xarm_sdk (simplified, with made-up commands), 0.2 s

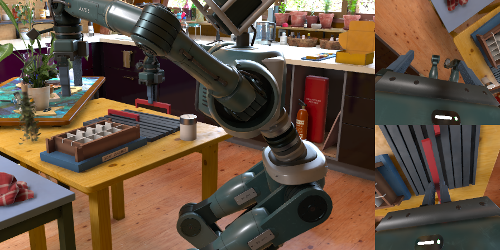R 338 -475 130, 0 0 -100, -57 -82 0, 13. L 482 195 330, 0 0 -100, 0 -100 0, 110. Base. Camera 184 1298 564, 0 -96 -29, -100 0 0
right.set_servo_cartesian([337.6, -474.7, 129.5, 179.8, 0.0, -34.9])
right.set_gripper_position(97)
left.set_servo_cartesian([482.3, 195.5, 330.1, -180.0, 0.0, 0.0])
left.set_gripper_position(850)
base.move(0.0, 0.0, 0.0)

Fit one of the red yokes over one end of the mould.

right.set_servo_cartesian([364.0, -436.9, 154.5, 179.8, 0.1, -34.8])
right.set_gripper_position(2)
base.move(-0.1, 0.0, 0.0)
